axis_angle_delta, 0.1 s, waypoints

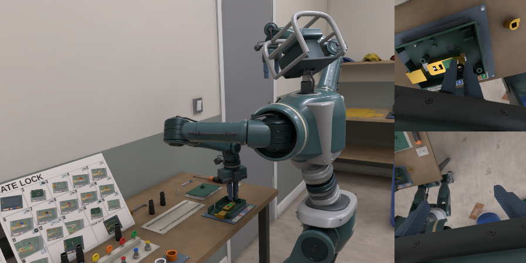R 311 -358 504, 0 0 -100, 0 -100 0, 110. L 296 74 49, 0 0 -100, -49 -87 0, 13. Base. Camera -350 1182 595, 58 -79 -21, -81 -58 -5

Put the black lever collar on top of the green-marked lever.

right position: 0.0 0.0 0.0
left position: 0.3 0.0 -0.4; gripper: 1.0
base: 0.1 0.0 0.0
